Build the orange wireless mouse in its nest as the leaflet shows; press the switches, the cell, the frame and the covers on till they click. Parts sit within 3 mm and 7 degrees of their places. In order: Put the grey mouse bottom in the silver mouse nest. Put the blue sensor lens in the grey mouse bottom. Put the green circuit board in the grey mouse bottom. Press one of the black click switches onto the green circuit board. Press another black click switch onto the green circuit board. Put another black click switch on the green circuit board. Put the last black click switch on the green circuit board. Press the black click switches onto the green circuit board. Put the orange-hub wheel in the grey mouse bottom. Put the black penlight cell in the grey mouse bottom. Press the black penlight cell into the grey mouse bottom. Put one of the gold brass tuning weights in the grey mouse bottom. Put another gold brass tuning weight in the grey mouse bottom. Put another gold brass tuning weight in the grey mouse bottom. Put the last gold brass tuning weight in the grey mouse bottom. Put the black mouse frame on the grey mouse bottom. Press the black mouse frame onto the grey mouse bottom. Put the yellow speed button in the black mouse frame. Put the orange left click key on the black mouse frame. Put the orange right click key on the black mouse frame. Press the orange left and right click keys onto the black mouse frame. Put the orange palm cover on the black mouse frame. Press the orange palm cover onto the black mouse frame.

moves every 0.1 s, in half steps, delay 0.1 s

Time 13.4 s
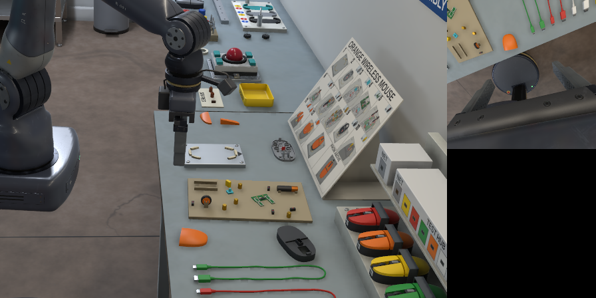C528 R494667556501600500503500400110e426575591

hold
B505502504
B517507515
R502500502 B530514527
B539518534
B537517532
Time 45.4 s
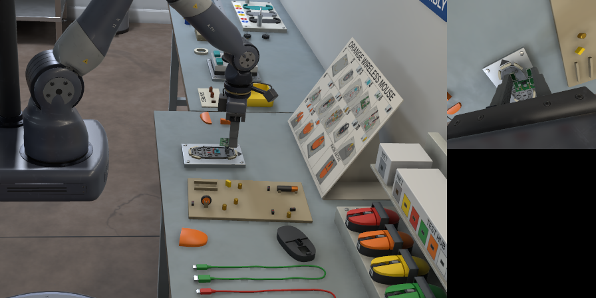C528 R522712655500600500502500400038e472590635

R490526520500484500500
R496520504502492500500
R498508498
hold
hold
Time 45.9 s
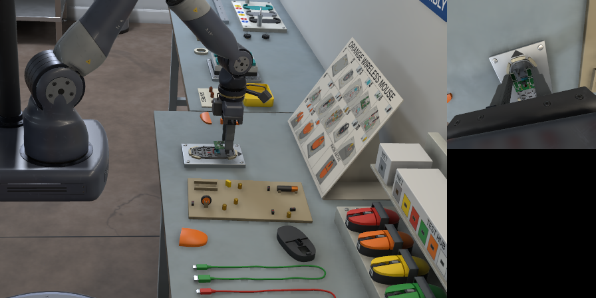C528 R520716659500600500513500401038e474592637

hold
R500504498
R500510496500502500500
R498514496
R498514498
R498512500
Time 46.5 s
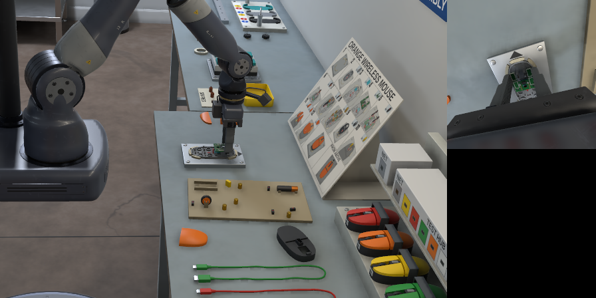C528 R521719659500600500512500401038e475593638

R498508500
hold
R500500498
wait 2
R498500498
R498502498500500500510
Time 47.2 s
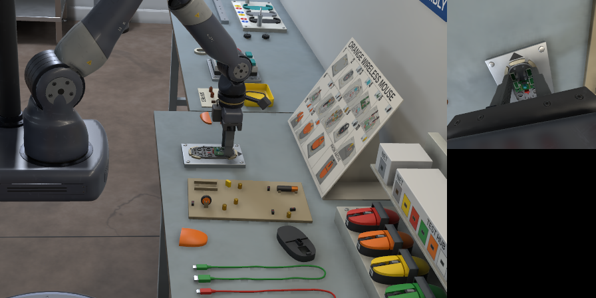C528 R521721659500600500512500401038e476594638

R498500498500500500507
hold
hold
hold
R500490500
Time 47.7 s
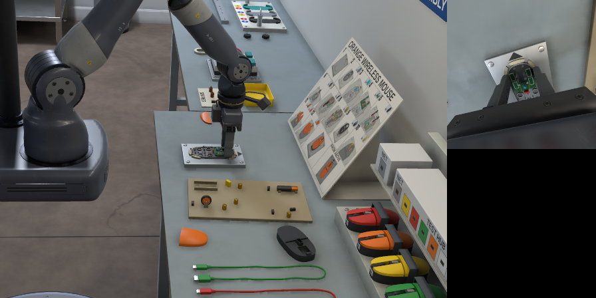C528 R520721659500600500512500401045e476594639

R500480498500500500476
R496468490
R494460478500502500500
R488458454
R482464430500502500500
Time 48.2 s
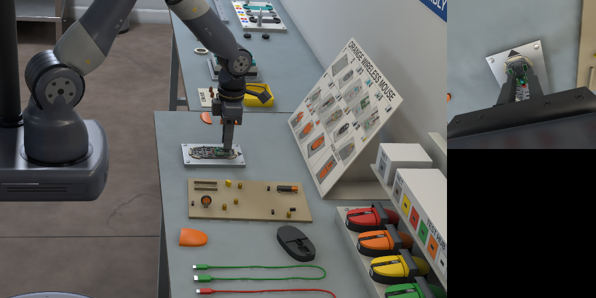C528 R520714656500600500512500401021e471589634

R476470410500504500500
R472476400500504500500
R472480394500504502500
R472486396500504502500
R472492394498506500500
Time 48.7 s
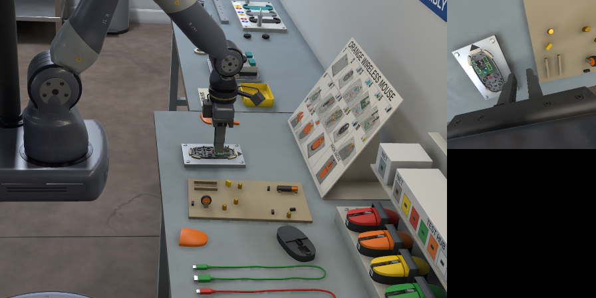C528 R513707631500600501508501400021e463581620

R472496396
R474502400498504500500
R476508406500504500500
R480516422
R484520440498502500500
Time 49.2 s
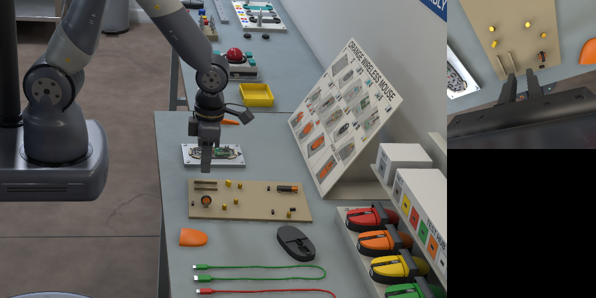C528 R506708604500600501504501400021e460580608

R490524462
R494524484
R498514494
R498504498
hold
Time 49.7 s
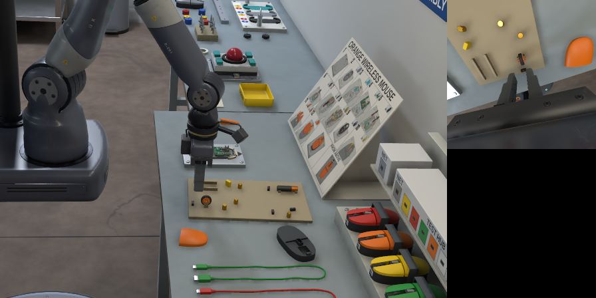C528 R504713597500600500504500400021e463582605

hold
R496514498
R492528496
R494534498
R498532500
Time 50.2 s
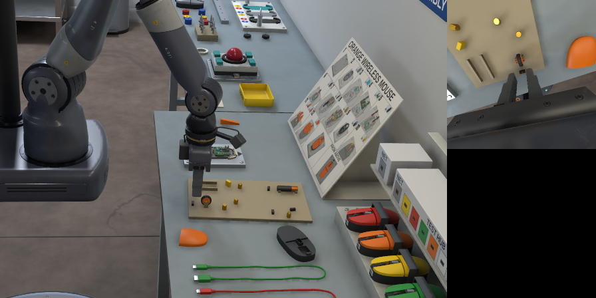C528 R504717597500600500503500400021e465583604

R498526500
R498520500
R498514500
R498510500
hold
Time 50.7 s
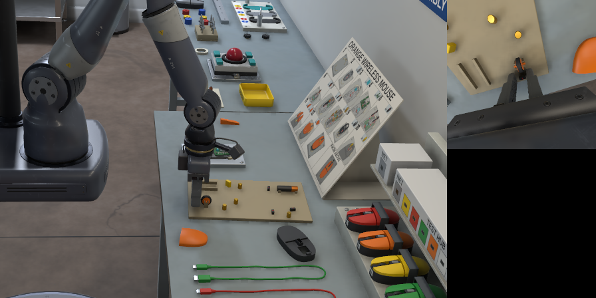C528 R503723597500600500504500400021e472587603

hold
hold
R500500500500500500479
hold
hold
hold
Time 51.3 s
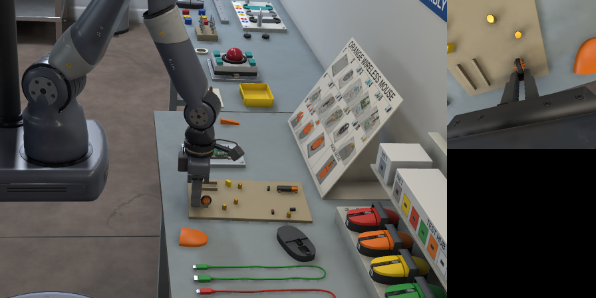C528 R503723597500600500504500400012e472587603

hold
hold
R500492498
R500484498
R500472506500494500500
R502460516500484500500
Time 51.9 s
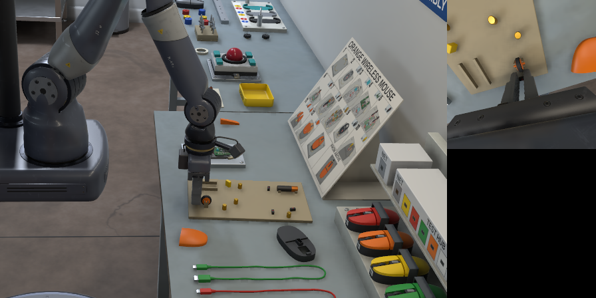C528 R504720597500600500505500400011e469585604

R508454534500470500500
R514456558500458500500
R520462578502448500500
R524472588502440500500
R524480590500438500500
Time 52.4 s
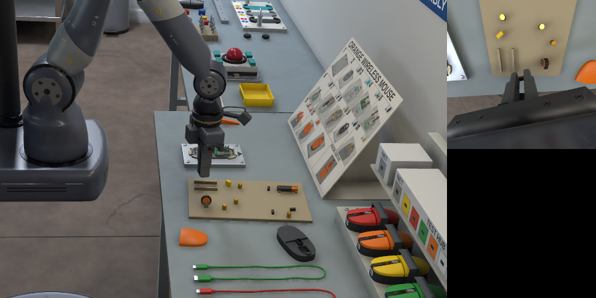C528 R508709614500600500545500411011e462581613

R524484592500436500500
R522488590502436502500
R522494590502436500500
R522498592502436500500
R522500592502436500500
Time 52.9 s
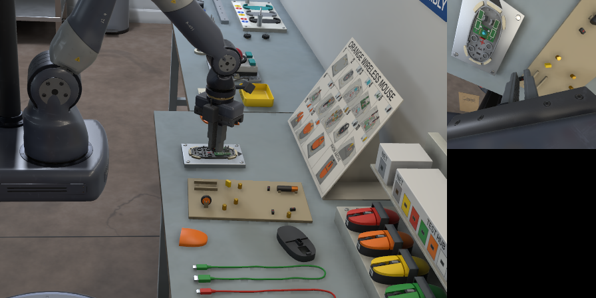C528 R513707637500600499585500447011e463582623

R522506590502438500500
R524512590502440500500
R520522580502448500500
R516530564502458500500
R510534544500468500500
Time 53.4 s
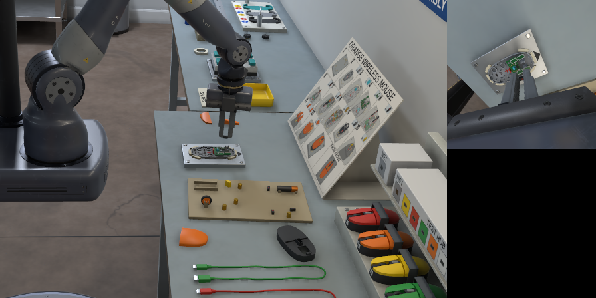C528 R519710660500600500600500499011e469588635

R504532520500480498500
R500522506502490498500
hold
R500500498
hold
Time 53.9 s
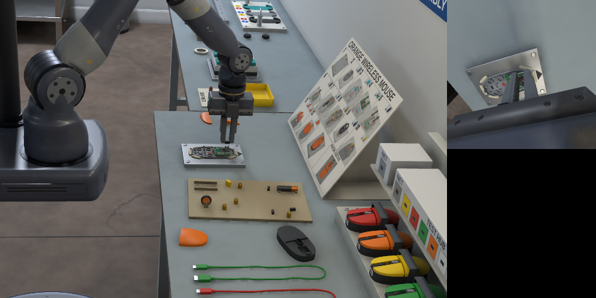C528 R520716665500600500599500512011e474593640

hold
R498504496
R498508496
R498510498
R498512498
R498510498
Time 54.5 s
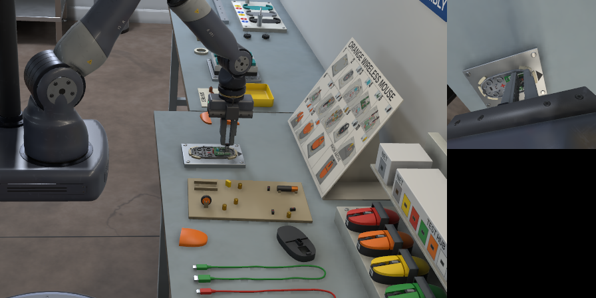C528 R520718664500600500599500512011e475593640

R498508498
R498508498
R498510498
R498512498
R498510500
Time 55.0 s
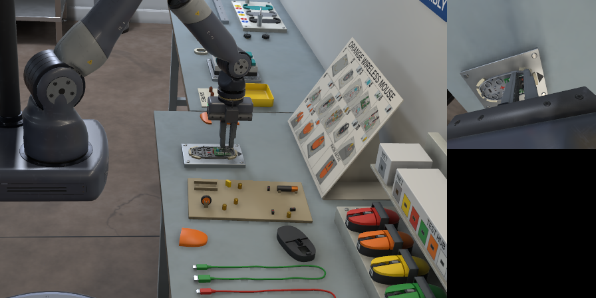C528 R520720664501600500599499512011e476594641

R498504500
R498500500
hold
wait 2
R500500498500500500510
R500500498500500500506
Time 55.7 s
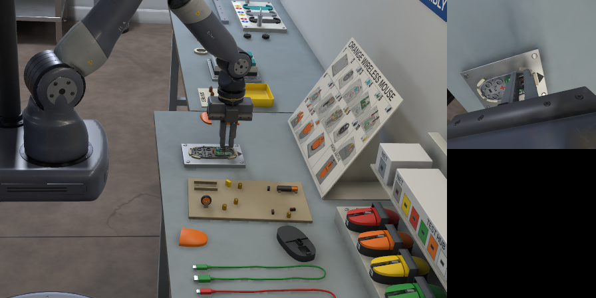C528 R520720664500600500599500512011e476594641

hold
R498498498
R498492498
R498484498
R502474494500508500504
R508466486500520500500
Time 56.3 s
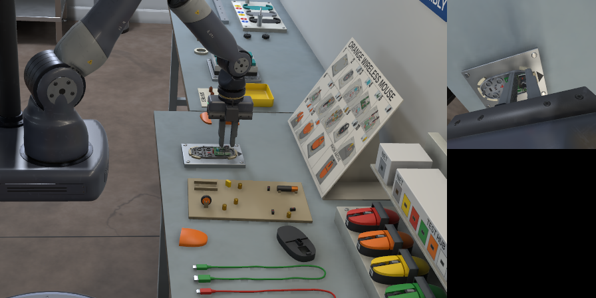C528 R520718664500600500599500511019e474593640

R518462470500536500500
R530464452500552500500
R538470438500564500500
R542476430500572500500
R542484426500576500500
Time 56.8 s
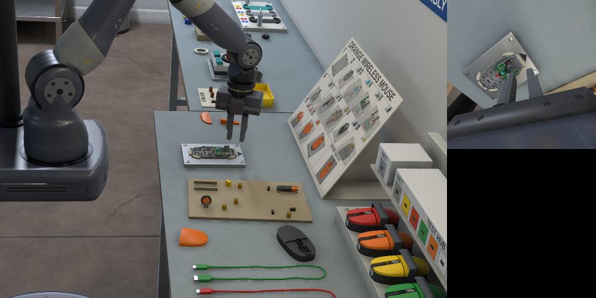C528 R527710655500600500597500474021e473590634

R542488428500578500500
R542492428498578500500
R544494428498578500500
R542498428500574498500
R542504428500572498500
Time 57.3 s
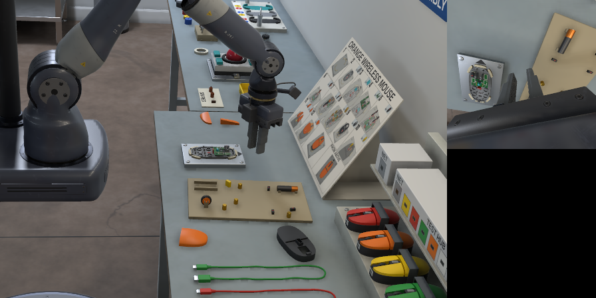C528 R538707636500600500555500416021e478592624

R538512436498564500500
R532518446498554500500
R522524462500540500500
R510524478500524500500
R502518492500512498500
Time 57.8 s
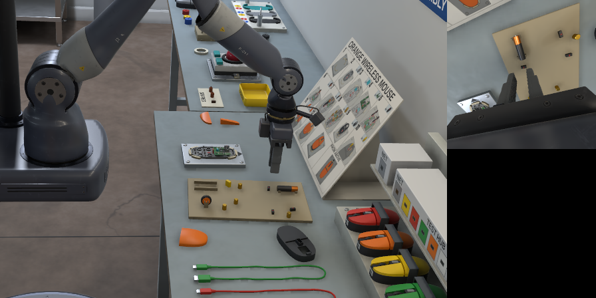C528 R548711620499600500503500400021e485597616

R500508498500506498500
hold
hold
R498498500
hold
hold
R498498500
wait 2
R494512502500502500500
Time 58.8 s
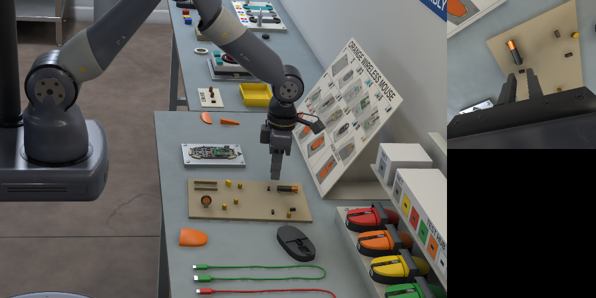C528 R549713619500600500496500400021e487599616

R490524504500504500500
R492530504
R496528500
R498524500
R498518500
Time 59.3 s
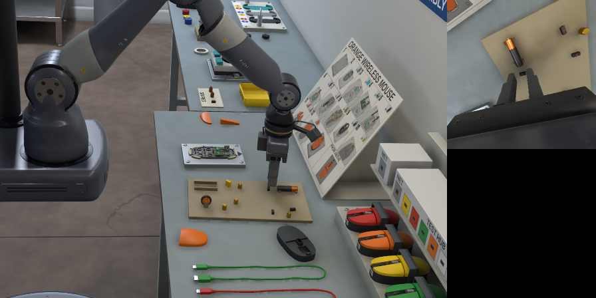C528 R548720620500600500495500400021e490602616

R498514500
R498508498
R498502498
hold
hold
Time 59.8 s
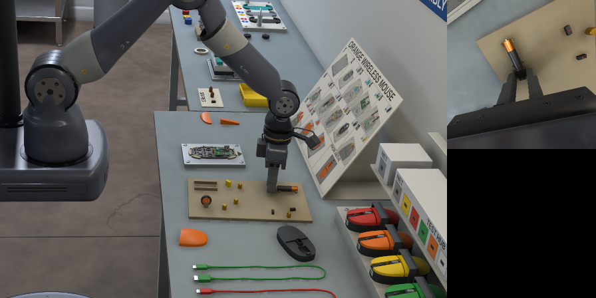C528 R548723620500600500495500400021e491603617

R500498500500500500479
hold
hold
hold
R498494498
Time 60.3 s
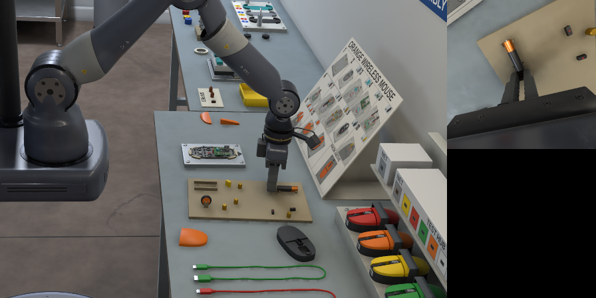C528 R548723620500600500495500400011e491603617

R498486498
R494474504500508500500
R490464512500518500500
R480462526500534500500
R466464542500550500500
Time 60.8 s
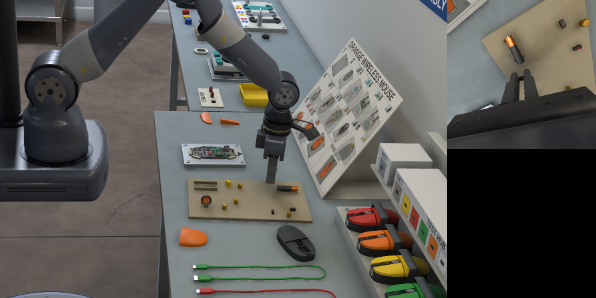C528 R546717621500600500485500401011e488600617

R456472554500562500500
R450478564500572500500
R448484566500576500500
R448488566500578500500
R450494564500574500500
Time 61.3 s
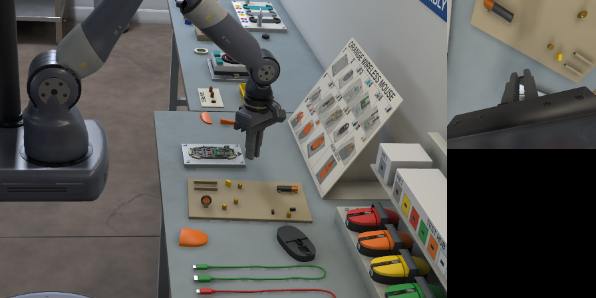C528 R533711639500600500425500434011e477591626

R450500564500572500500
R456508558500564500500
R462516548502554500500
R472522534502540500500
R486524516500524498500
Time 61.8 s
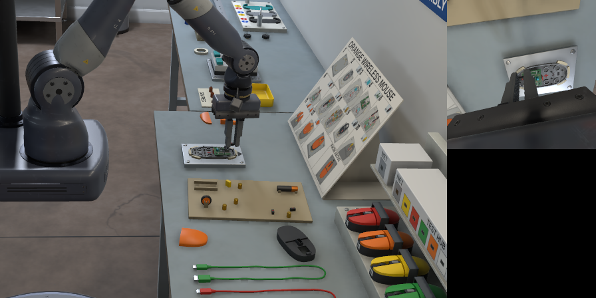C528 R522714654500600500402500482011e473590634

R494520504500514500500
hold
R500500498
hold
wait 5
R500508498
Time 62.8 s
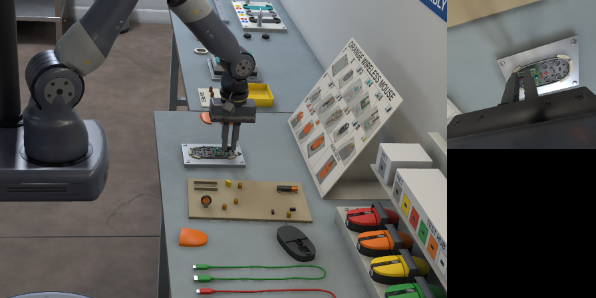C528 R522716654500600500401500488011e475591635

R500516498
R498516498
R498512498
R498510498
R498512498
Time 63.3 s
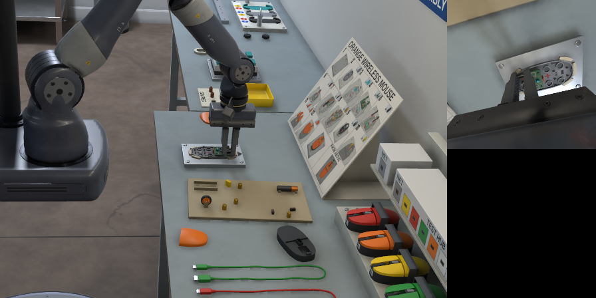C528 R522720654500600500401500488011e476593635

R498514498
R498510498
R498506498
R498502498
R498500498
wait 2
R498500498500500500510
R498500498500500500506
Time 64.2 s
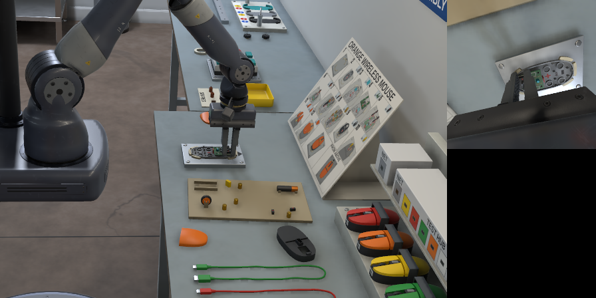C528 R522720654500600500401500488011e477593635

hold
hold
R500494500
R500484498
R502474492
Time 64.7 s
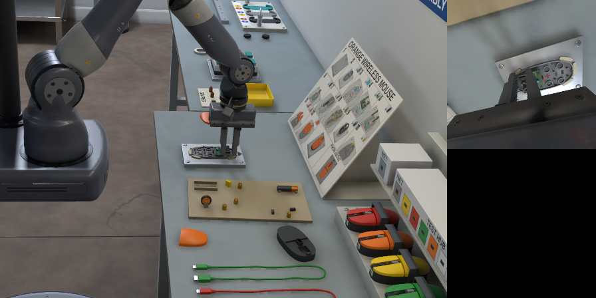C528 R522719654500600500401500488017e476593635

R506466480500502500497
R514464462
R524464440500502500500
R532470420500502500500
R538476406500504500500
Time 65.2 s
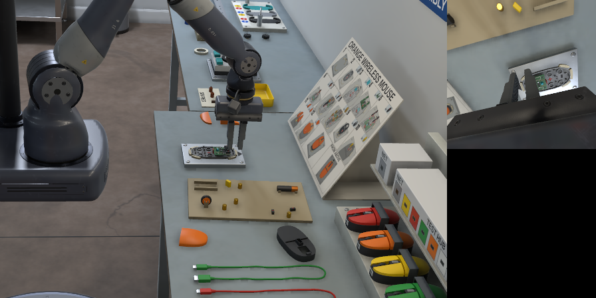C528 R527710642500600500401500490014e473589627

R540480400500504500500
R542486398500504500500
R542490396498504500500
R540494398498506500500
R540498398
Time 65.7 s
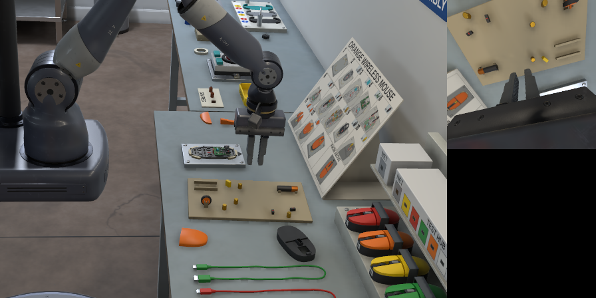C528 R538706614500600500400500494014e478590614

R538506404500504500500
R532512418
R526518434498502498500
R518522452498502498500
R508522476
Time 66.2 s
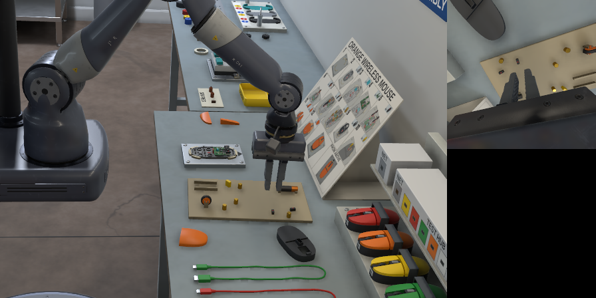C528 R546709595500600500400500496014e483596605

R502518490
hold
hold
hold
hold
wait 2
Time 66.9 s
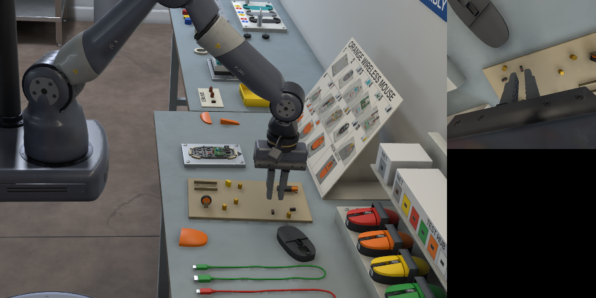C528 R547713593500600500400500497014e485598603

R498498502
hold
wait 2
R500514502
R500526506
R500532504
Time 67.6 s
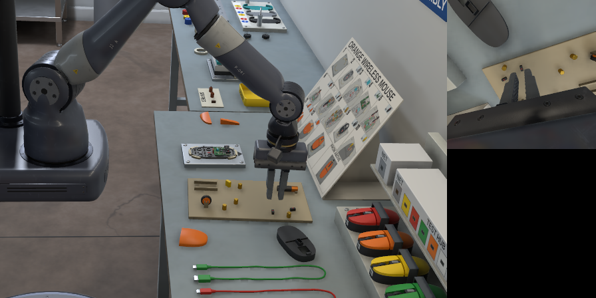C528 R547714593500600500400500497014e486599603

R498530502
R498526500
R498520500
R498514500
R498508500
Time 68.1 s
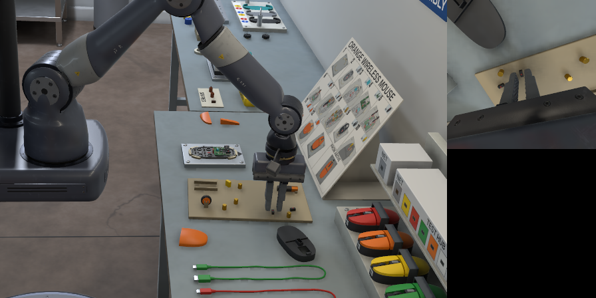C528 R548722594500600500400500497014e490603603

hold
hold
hold
R500498498500500500486
hold
R498500500
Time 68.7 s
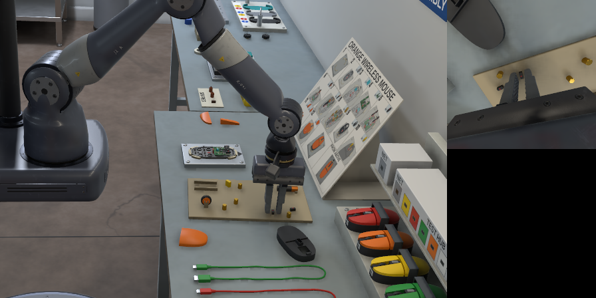C528 R548723594500600500400500497007e490604603

hold
hold
hold
R498494500
R498484500
R496472506500494500500
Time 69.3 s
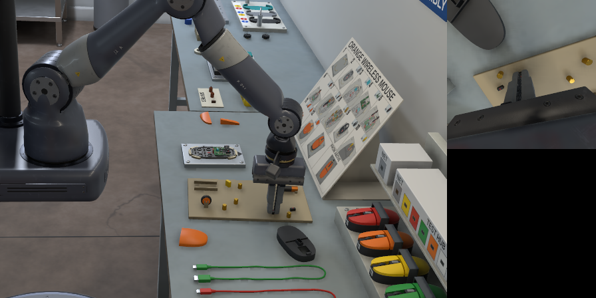C528 R548722594500600500400500497004e490603603

R490462518500484500500
R480460540500472500500
R470466564500460500500
R462472580500448500500
R458478588502440502500
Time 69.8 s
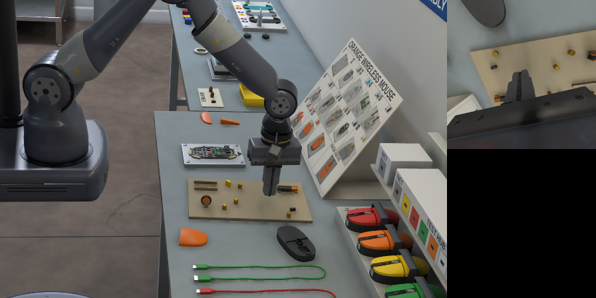C528 R543713605500600499404500472004e482595610

R456482592502436502500
R458486592502434500500
R458490588502436500500
R458494586500436500500
R458496588500436500500
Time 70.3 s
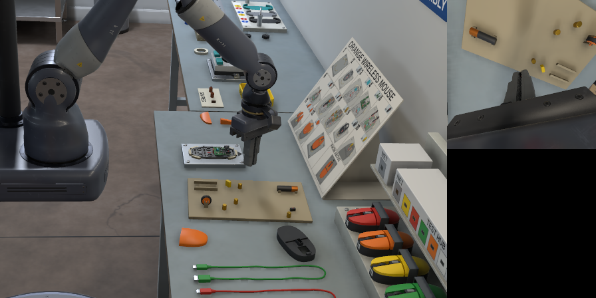C528 R531710629500600500437500422004e475589622

R458498590502436500500
R458502592502438502500
R458506590502440502500
R462512580502448500500
R466518568500458500500
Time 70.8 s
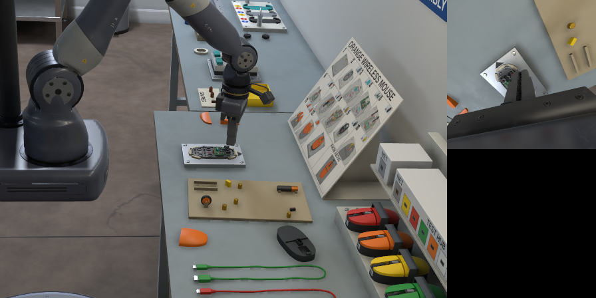C528 R521710651500600500485500401004e471588632

R476524548500468500500
R488526524502480500500
R494520508502490500500
R498510500
hold
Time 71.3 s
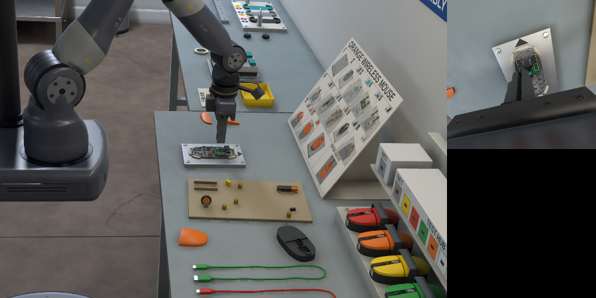C528 R516716663500600500512500401004e472591639

hold
R498498498
R498500498
R498506498
R498510498
R498512498
